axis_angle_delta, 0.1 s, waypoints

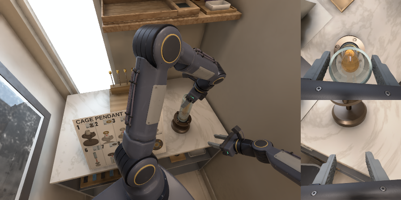R 471 121 837, -8 70 -71, 99 12 0, 50. L 447 328 976, -9 28 -96, 95 30 0, 70. Base. Head 54 50. Camera 19 63 1541, 38 52 -77, 81 -59 0

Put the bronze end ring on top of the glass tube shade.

right position: 0.0 0.0 0.1; rotation: -0.31 -0.50 -0.81 0.3
left position: 0.0 0.0 3.0; rotation: -0.37 -0.90 -0.23 0.6
base: 0.0 0.0 -0.1
head: -0.2 0.0
